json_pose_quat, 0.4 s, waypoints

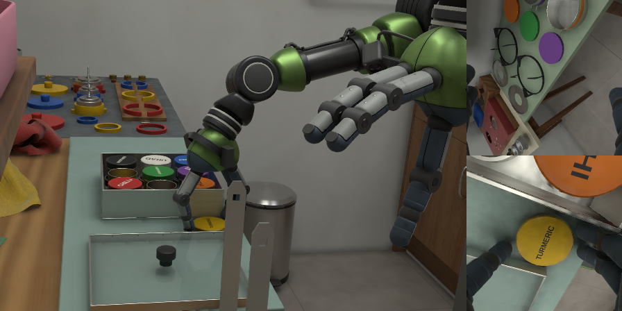R 387 -166 33, -1 0 -100, -90 -43 1, 63, tips 0 -41 145, 12 39 146, -12 40 146. L 369 360 286, 62 31 -72, -65 -31 -69, 126, tips 0 75 145, 12 -74 147, -12 -74 147. Base. Camera 593 815 457, -22 -93 -30, -97 21 7
{"right": {"position": [0.387, -0.166, 0.033], "rotation": [0.006, 0.844, -0.536, -0.005], "gripper": 0.063, "thumb": [0.000, -0.041, 0.145], "index": [0.012, 0.039, 0.146], "middle": [-0.012, 0.040, 0.146]}, "left": {"position": [0.369, 0.360, 0.286], "rotation": [0.318, -0.785, 0.493, -0.197], "gripper": 0.126, "thumb": [0.000, 0.075, 0.145], "index": [0.012, -0.074, 0.147], "middle": [-0.012, -0.074, 0.147]}, "base": [0.000, 0.000, 0.000]}

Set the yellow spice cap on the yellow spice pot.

{"right": {"position": [0.387, -0.166, 0.029], "rotation": [0.000, 0.847, -0.532, -0.006], "gripper": 0.058, "thumb": [0.000, -0.037, 0.145], "index": [0.012, 0.035, 0.146], "middle": [-0.012, 0.036, 0.146]}, "left": {"rotation": [0.315, -0.783, 0.497, -0.199]}}
